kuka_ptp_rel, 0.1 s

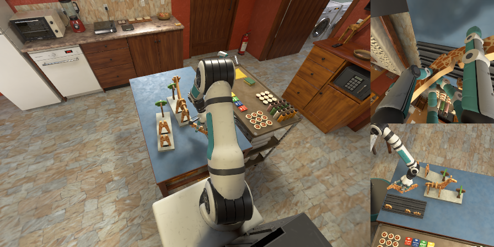R joints 18 47 97 -28 60 57, 482 -240 149, -43 -29 -85, 57 -82 0, 7, tips 0 -12 146, 100 -33 140, 6 9 146, -6 9 146, -90 -29 145. Torso joints 839. Base. Camera 13 155 929, 57 -26 -78, -41 -91 0

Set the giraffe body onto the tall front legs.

PTP_REL {A1 -1.03, A2 -1.04, A3 1.49, A4 -1.55, A5 -1.32, A6 -1.64}
GRIP(20.6)
